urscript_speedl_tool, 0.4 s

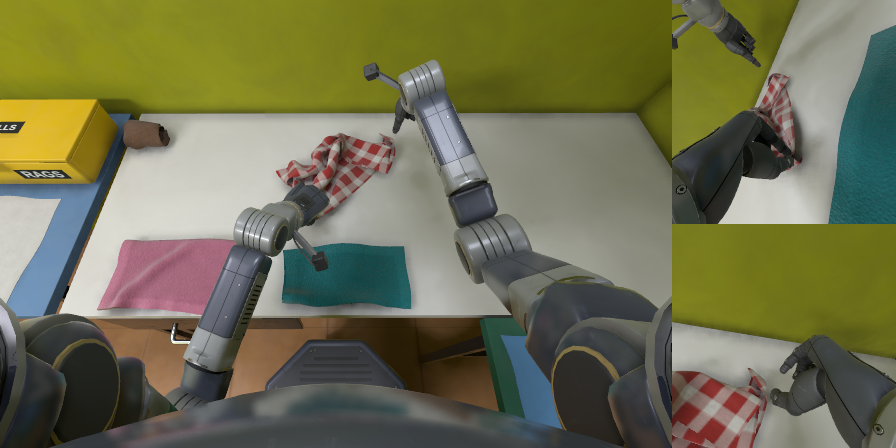R 160 563 585, -13 99 7, 44 0 90, 14, tips 15 26 124, 15 67 125, 6 43 74, -10 40 66, -21 39 59. L -57 619 348, -11 96 27, -64 14 -76, 0, tips 14 -40 125, 16 -53 126, 6 -45 62, -10 -43 56, -22 -42 51. Base. Head 0 62. Camera 1440, 0 88 47, 100 0 0

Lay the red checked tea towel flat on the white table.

speedl(in_tool([0.023, 0.013, 0.046, -0.12, 0.17, 0.55]), a=5) # right
rq_move(214) # right
set_thumb([0.000, 0.000, 0.000]) # right
set_index([0.000, 0.000, 0.000]) # right
set_middle([0.000, 0.000, 0.000]) # right
set_ring([0.000, 0.000, 0.000]) # right
set_little([-0.001, 0.000, 0.003]) # right
speedl(in_tool([0.000, 0.000, 0.000, 0.00, 0.00, 0.00]), a=5) # left
rq_move(255) # left
set_thumb([0.000, 0.000, 0.000]) # left
set_index([0.000, 0.000, 0.000]) # left
set_middle([0.000, 0.000, 0.000]) # left
set_ring([0.000, 0.000, 0.000]) # left
set_little([0.000, 0.000, 0.000]) # left
set_base([0.000, 0.000, 0.000])
set_head([0.00, 0.00])
